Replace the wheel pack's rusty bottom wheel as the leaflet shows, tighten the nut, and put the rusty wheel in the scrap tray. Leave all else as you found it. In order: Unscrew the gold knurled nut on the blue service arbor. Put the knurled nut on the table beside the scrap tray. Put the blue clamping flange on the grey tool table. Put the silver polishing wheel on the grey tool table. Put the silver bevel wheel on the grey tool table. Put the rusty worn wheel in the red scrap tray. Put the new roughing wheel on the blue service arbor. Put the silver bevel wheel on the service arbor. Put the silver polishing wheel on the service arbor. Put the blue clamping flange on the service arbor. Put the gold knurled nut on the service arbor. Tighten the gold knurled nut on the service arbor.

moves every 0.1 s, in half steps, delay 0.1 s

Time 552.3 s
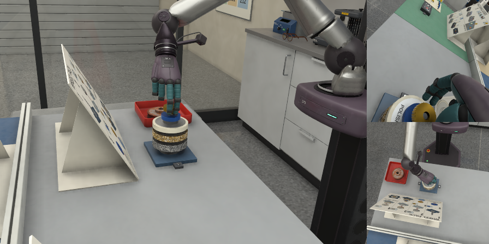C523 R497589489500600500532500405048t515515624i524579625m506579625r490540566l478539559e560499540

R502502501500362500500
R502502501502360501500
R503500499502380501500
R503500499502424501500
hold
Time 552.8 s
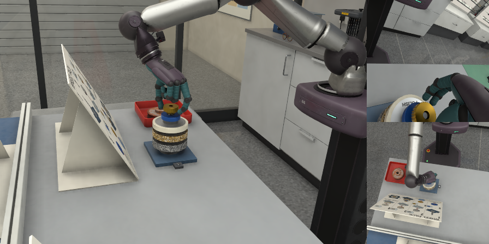C523 R497590489500600499594500466048t515515624i524579625m506579625r490540566l478539559e547513528

hold
hold
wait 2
Rt500505500i500495500m500495500
hold
R502500501500502500500i500495500m500495500
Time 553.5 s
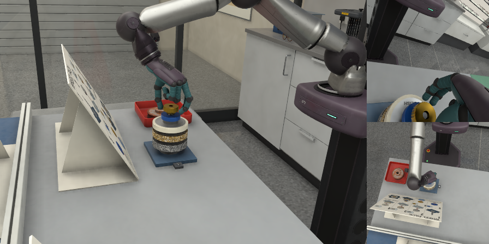C523 R497590489500600500595500470044t515517624i524576625m506576625r490540566l478539559e547514527

R502500501500506500500t500499500i500495500m500495500
R504500501500510500500i500495500m501495500
R504500501500518500500i500494500m501495500
R502498501500554500500t500503500i499498500m500499500
R499498502500594500500t500510499i499496499m500497499r500500498l501500499
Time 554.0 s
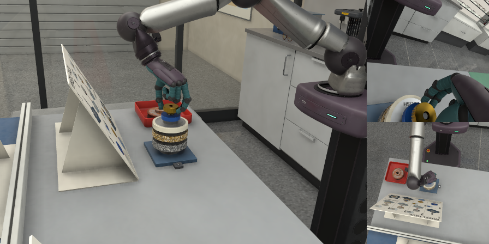C523 R497590489500600500594500465039t515517625i524570626m507570626r490540566l478539559e547513528

R499498502498624499500t501517497i499494498m499494497r500500497l501500497
R501498503498634499500t502518497i499491498m500492497
R502498501497638501500t503518497i499489498m500490497r500500497l501500497
R502496501499638502500r500500497l501500498
R503498503499640502500t503518496l500500498
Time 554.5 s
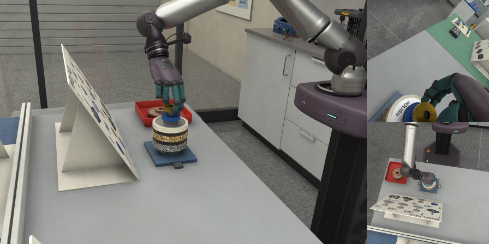C523 R497590489500600500528500404035t514520624i525570626m507570625r490540562l479539556e562497541

R503498503498638499500r500500497l500500498e589414473
R503498503497638501500
R503498503499634502500t504517496i498490497r500501497l500501498
R503498503499618502500
R506498502500598500500
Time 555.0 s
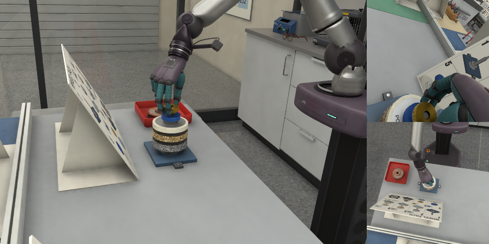C523 R497590489501600500434500425035t514520624i525570626m507570626r490540559l479540553e579481530

R506498502500582500500t504517496r500501498l500501498
R504498499500574500500e535478387
R504498499501568503500
R504498499502562501500r499502499l500501500e533498376
R504498499500560500500
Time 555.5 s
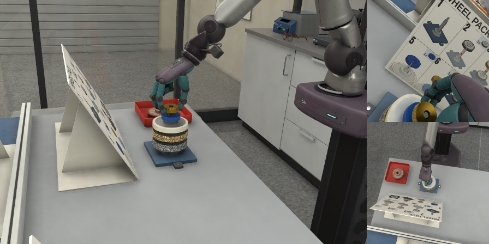C523 R497590489500600500403500475035t515521624i525570626m507571626r490541556l478541551e586477507

R504498499500558500500
R505498498500564500500e535530357
R505498498502572501500e536544349
R505498498502580501500
R503498499503592499500
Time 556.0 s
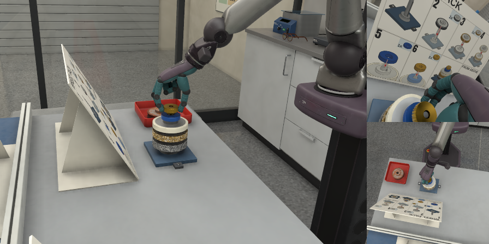C523 R497591489501600499401501517035t515521624i525571626m507571626r490543556l478542551e592481485

R503498497500610500500
R503498497500626500500
R503498497500634500500
R501498496501636498500
R501498496501636498500
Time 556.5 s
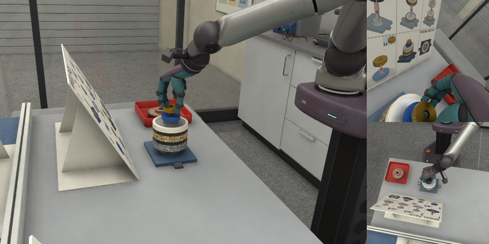C523 R497590489500600499454500589035t515521624i525571626m507571626r490543556l478542551e593509450

R501498496501638498500
R503498499500638500500
R503500499498638499500
R503500499498636499500
R503498499497616497500
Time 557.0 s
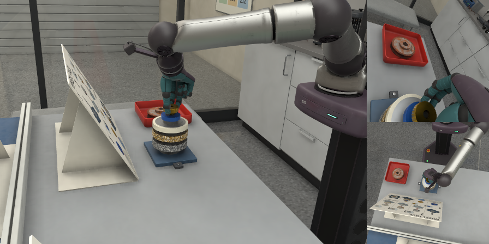C523 R497590489499600501543500590035t515521624i525571626m507571626r490543556l478542551e575523452

R502498501497574497500
hold
hold
hold
hold
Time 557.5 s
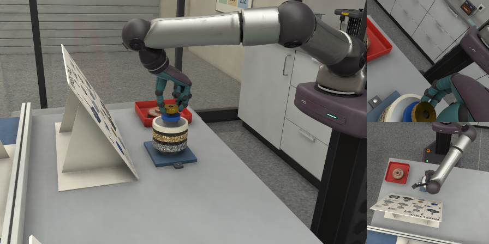C523 R497590489500600500582500557035t516520624i525571625m507570625r490543556l478542551e563527461

R500498500500494500500t501509499i499493499m500494499
R500498500500482500500t500501500i500499500m500499500
R500498500499444502500t500498500i500502500m500502500e539494463
R500498500499404502500t500496500i500504500m500504500
R502498501499376502500t499494500i500507500m500508500r500499502l500499501
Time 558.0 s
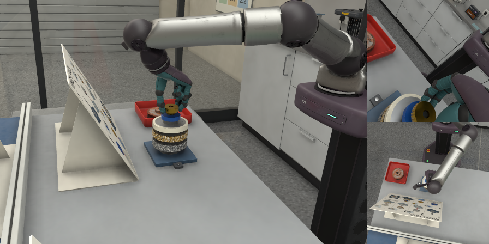C523 R497590489500600500571500571039t517519624i525573626m507572626r490543556l478542551e569526456

R502496501502364501500t499497500i499506499m500507499r500498504l501498503
R503498503504362501500r500499503l501498506
R501498503504360501500i499500500m500501500r500499506l500499504
R503498503504362501500m500499500l500500502
R503496503502362501500r500499505l500500502
